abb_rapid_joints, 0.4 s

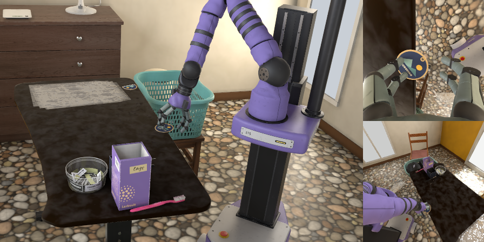R joints 120 45 39 138 -115 16 -117, 137 -362 4, 20 -18 -96, -73 63 -27, 76, tips 19 -48 146, 18 45 146, -18 45 146, -18 -45 146. Torso joints 500. Camera 1627 326 824, -83 -36 -43, -43 90 8
MoveAbsJ [119.9,45.4,39.0,138.1,-115.3,15.9,-117.0], vmax, fine, tool0;
g_MoveTo 76.3;
Set_thumb [18.7,-47.7,146.2];
Set_index [18.4,44.5,146.3];
Set_middle [-18.4,44.5,146.3];
Set_ring [-18.4,-44.5,146.4];
Set_torso [499.6];

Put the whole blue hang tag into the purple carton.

MoveAbsJ [127.4,50.8,45.4,138.9,-125.4,20.0,-112.0], vmax, fine, tool0;
g_MoveTo 63.1;
Set_thumb [18.7,-40.0,146.2];
Set_index [18.4,37.0,146.3];
Set_middle [-18.4,37.0,146.3];
Set_ring [-18.4,-37.1,146.3];
